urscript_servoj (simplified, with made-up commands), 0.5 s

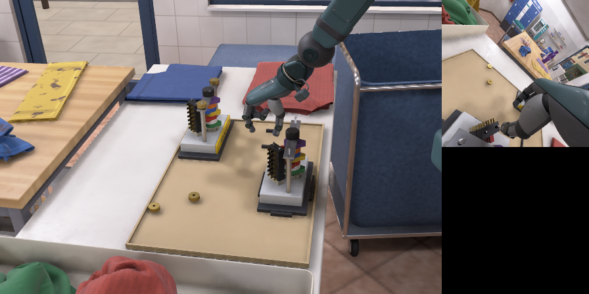R joints 55 19 128 -5 -8, 346 -396 182, -6 -6 -100, 65 -76 1, 26, tips 15 18 124, 15 75 125, 7 43 74. Torso joints 695. Base. Camera 931 547 805, -38 -77 -52, -88 48 -5
servoj([0.9660, 0.3371, 2.2260, -0.0803, -0.1333])
rq_move(187)
set_thumb([0.015, 0.018, 0.124])
set_index([0.015, 0.075, 0.125])
set_middle([0.007, 0.043, 0.074])
set_torso([0.695])
set_base([0.000, 0.000, 0.0000])

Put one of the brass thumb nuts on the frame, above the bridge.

servoj([0.8206, 0.7155, 1.8809, -0.1719, -0.4613])
set_index([0.016, 0.075, 0.125])
